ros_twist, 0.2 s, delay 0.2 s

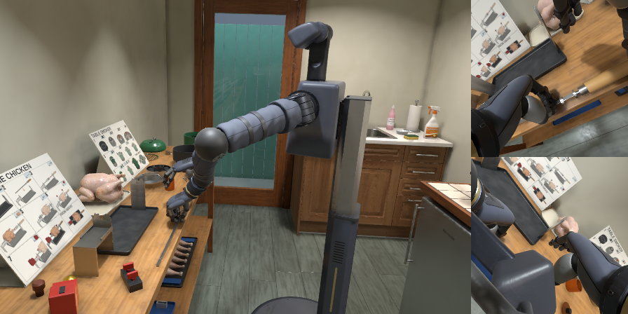R 548 171 105, 23 -6 -97, 82 55 16, 93, tips 15 -8 124, 21 100 126, 4 101 126, -12 102 122, -28 101 104. L 486 282 15, 4 -12 -99, -94 -34 0, 2, tips 15 -34 124, 23 -51 125, 5 -51 124, -10 -41 57, -21 -40 52. Base. Camera -153 1312 613, 35 -90 -27, -93 -38 4

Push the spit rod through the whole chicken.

right_twist: {linear: {x: 0.000, y: 0.000, z: 0.000}, angular: {x: 0.00, y: 0.00, z: 0.00}}
right_gripper: {position: 0.093}
right_thumb: {thumb_x: 0.000, thumb_y: 0.000, thumb_z: 0.000}
right_index: {index_x: 0.000, index_y: 0.000, index_z: 0.000}
right_middle: {middle_x: 0.000, middle_y: 0.000, middle_z: 0.000}
right_ring: {ring_x: 0.000, ring_y: 0.000, ring_z: 0.000}
right_little: {little_x: 0.000, little_y: 0.000, little_z: 0.000}
left_twist: {linear: {x: 0.028, y: 0.014, z: 0.000}, angular: {x: 0.00, y: 0.00, z: -0.03}}
left_gripper: {position: 0.000}
left_thumb: {thumb_x: 0.000, thumb_y: 0.000, thumb_z: 0.000}
left_index: {index_x: 0.000, index_y: 0.000, index_z: 0.000}
left_middle: {middle_x: 0.000, middle_y: 0.000, middle_z: 0.000}
left_ring: {ring_x: 0.000, ring_y: 0.000, ring_z: 0.000}
left_little: {little_x: 0.000, little_y: 0.000, little_z: 0.000}
cmd_vel: {linear: {x: 0.000, y: 0.000}, angular: {z: 0.00}}
